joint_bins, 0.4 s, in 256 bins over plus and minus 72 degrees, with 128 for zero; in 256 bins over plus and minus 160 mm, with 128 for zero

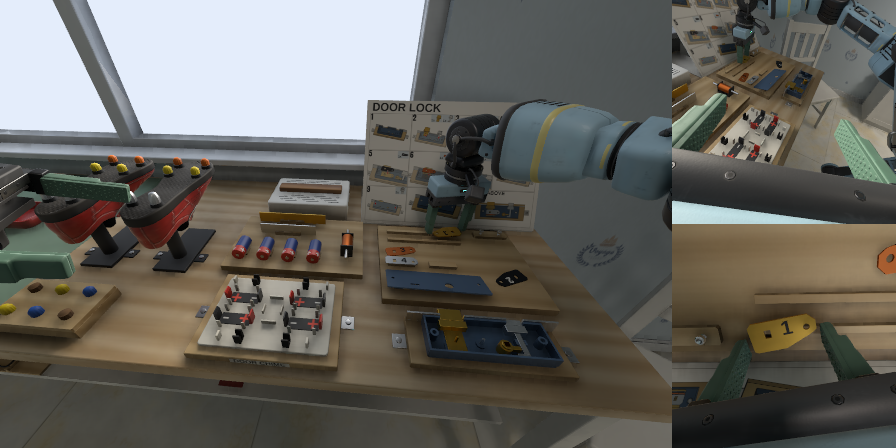R joints -37 144 58 59 -68 80 -158, 663 -373 36, 0 -1 -100, 10 100 -1, 70. L joints 86 39 -12 107 -63 83 -31, 495 168 250, 1 -96 -26, -100 -1 1, 110. Torso joints 263. Base. Camera 242 -19 398, 79 -18 -59, -22 -98 0

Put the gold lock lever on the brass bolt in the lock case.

128 128 128 128 128 128 128 58 128 128 128 128 128 128 128 255 128 128 128 128
